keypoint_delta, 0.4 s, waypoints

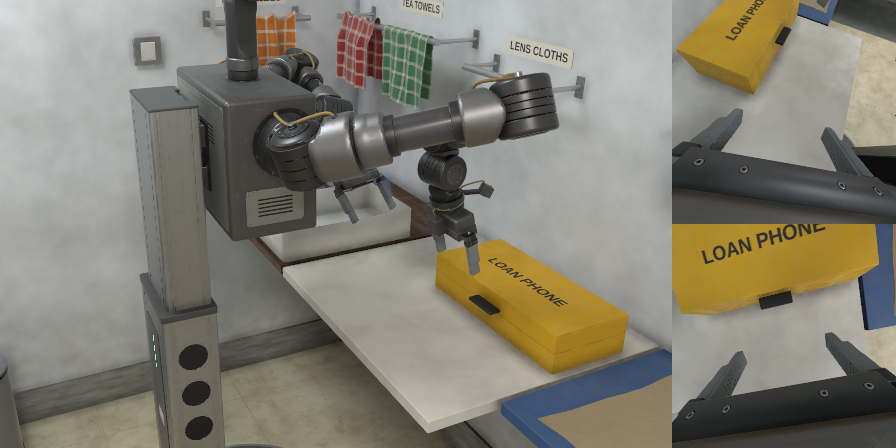R 259 666 1385, 23 97 12, 45 1 -89, 110. L 96 679 1671, 45 74 -50, -79 7 -61, 110. Base. Camera 1648, 0 39 92, 100 -1 0

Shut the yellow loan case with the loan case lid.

done
